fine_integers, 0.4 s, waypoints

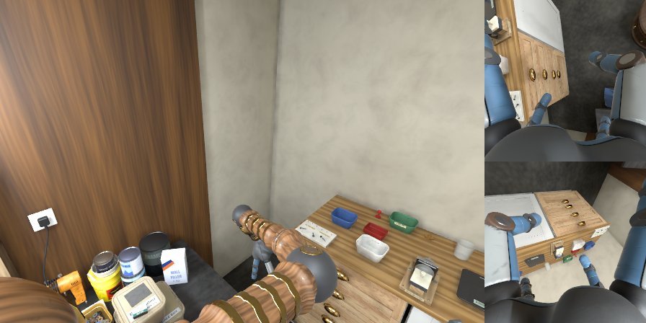R 662 -238 273, 49 32 -81, 69 43 58, 114, tips 0 -72 179, 146 0 158, 0 61 179, -146 0 158. L 794 243 197, 15 -59 -79, -97 -25 0, 113, tips 0 72 179, 146 0 157, 0 -60 179, -146 0 157. Base. Head 30 23. Camera 118 43 961, 79 46 -40, 50 -86 0
66232,-23756,27320,13226,24001,7778,11361,0,-7237,17924,14587,1,15759,-1,6084,17929,-14588,1,15758,79384,24291,19712,20957,-16137,7177,11270,0,7232,17924,14607,0,15741,0,-5998,17914,-14610,1,15739,0,0,0,5275,4101

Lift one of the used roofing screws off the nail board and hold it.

66145,-23863,27122,12911,24165,7949,7673,0,-5381,17827,14578,2,15766,-1,4023,17131,-14579,2,15766,79485,24063,19522,20913,-16048,7325,7598,0,5377,17928,14615,0,15734,-1,-3933,17916,-14615,1,15733,0,1,-2,5275,4101
